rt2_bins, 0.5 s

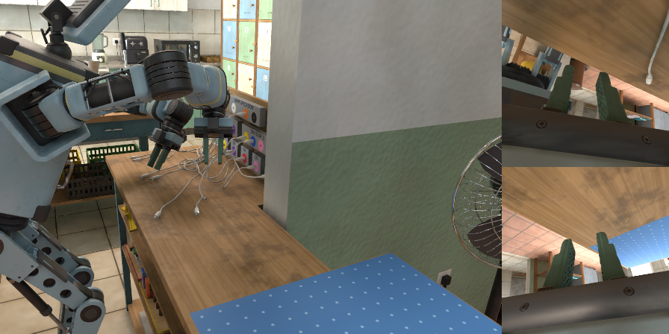R 456 -339 190, -23 -52 -82, 91 -41 0, 28. L 353 -63 96, -53 -22 -82, 38 -93 0, 28. Base. Camera 51 -1338 568, 44 83 -35, 89 -46 3

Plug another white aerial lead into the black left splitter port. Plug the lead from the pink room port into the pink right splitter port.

0 128 128 128 128 128 128 191 128 128 128 128 128 128 190 128 164 128
